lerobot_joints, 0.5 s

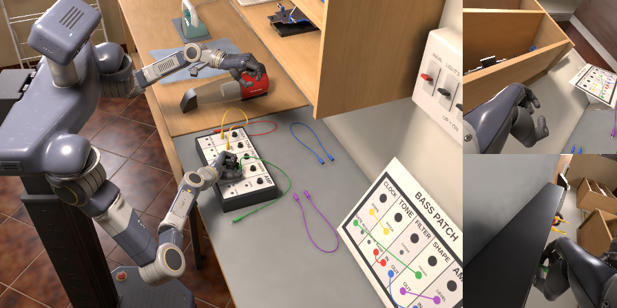R joints 20 41 -100 91 -25 -26 -7, 465 158 920, 90 24 -35, -25 97 0, 0, tips 16 36 106, 19 56 109, 6 45 62, -10 44 56, -22 42 51. L joints 91 55 -69 111 92 -39 -28, 517 304 1166, 68 -30 -67, -61 28 -74, 8, tips 18 -30 107, 18 -64 108, 6 -43 74, -10 -41 66, -21 -39 60. Torso joints 627. Base. Camera 490 -1014 2053, -4 74 -67, 100 2 -3
{"right_j1.pos": 19.9, "right_j2.pos": 41.4, "right_j3.pos": -100.4, "right_j4.pos": 90.7, "right_j5.pos": -24.7, "right_j6.pos": -26.2, "right_j7.pos": -6.5, "right_grip.pos": 0, "right_thumb_x.pos": 16.3, "right_thumb_y.pos": 36.0, "right_thumb_z.pos": 106.1, "right_index_x.pos": 18.7, "right_index_y.pos": 56.1, "right_index_z.pos": 109.2, "right_middle_x.pos": 6.4, "right_middle_y.pos": 44.9, "right_middle_z.pos": 62.4, "right_ring_x.pos": -10.4, "right_ring_y.pos": 43.7, "right_ring_z.pos": 55.8, "right_little_x.pos": -22.2, "right_little_y.pos": 42.5, "right_little_z.pos": 50.8, "left_j1.pos": 91.3, "left_j2.pos": 54.9, "left_j3.pos": -68.8, "left_j4.pos": 110.9, "left_j5.pos": 92.2, "left_j6.pos": -38.5, "left_j7.pos": -27.9, "left_grip.pos": 9, "left_thumb_x.pos": 17.6, "left_thumb_y.pos": -30.3, "left_thumb_z.pos": 106.6, "left_index_x.pos": 17.6, "left_index_y.pos": -63.5, "left_index_z.pos": 108.3, "left_middle_x.pos": 6.4, "left_middle_y.pos": -43.4, "left_middle_z.pos": 73.9, "left_ring_x.pos": -9.7, "left_ring_y.pos": -40.5, "left_ring_z.pos": 66.4, "left_little_x.pos": -21.5, "left_little_y.pos": -38.7, "left_little_z.pos": 59.9, "t1.pos": 627.3, "forward.pos": 0.0, "left.pos": 0.0, "turn_left.pos": 0.0}

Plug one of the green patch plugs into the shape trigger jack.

{"right_j1.pos": 20.4, "right_j2.pos": 40.8, "right_j3.pos": -100.5, "right_j4.pos": 90.2, "right_j5.pos": -25.4, "right_j6.pos": -25.5, "right_j7.pos": -6.4, "right_grip.pos": 0, "right_thumb_x.pos": 21.4, "right_thumb_y.pos": 59.9, "right_thumb_z.pos": 89.1, "right_index_x.pos": 23.9, "right_index_y.pos": 34.0, "right_index_z.pos": 93.1, "right_middle_x.pos": 6.4, "right_middle_y.pos": 44.8, "right_middle_z.pos": 62.5, "right_ring_x.pos": -10.5, "right_ring_y.pos": 43.7, "right_ring_z.pos": 55.6, "right_little_x.pos": -21.7, "right_little_y.pos": 42.5, "right_little_z.pos": 50.9, "left_j1.pos": 91.2, "left_j2.pos": 55.0, "left_j3.pos": -68.8, "left_j4.pos": 110.8, "left_j5.pos": 92.2, "left_j6.pos": -38.5, "left_j7.pos": -27.8, "left_grip.pos": 9, "left_thumb_x.pos": 17.6, "left_thumb_y.pos": -30.2, "left_thumb_z.pos": 106.6, "left_index_x.pos": 17.5, "left_index_y.pos": -63.2, "left_index_z.pos": 108.2, "left_middle_x.pos": 6.3, "left_middle_y.pos": -43.3, "left_middle_z.pos": 74.0, "left_ring_x.pos": -9.8, "left_ring_y.pos": -40.6, "left_ring_z.pos": 66.5, "left_little_x.pos": -21.3, "left_little_y.pos": -38.6, "left_little_z.pos": 59.9, "t1.pos": 627.1, "forward.pos": 0.1, "left.pos": 0.0, "turn_left.pos": 0.0}
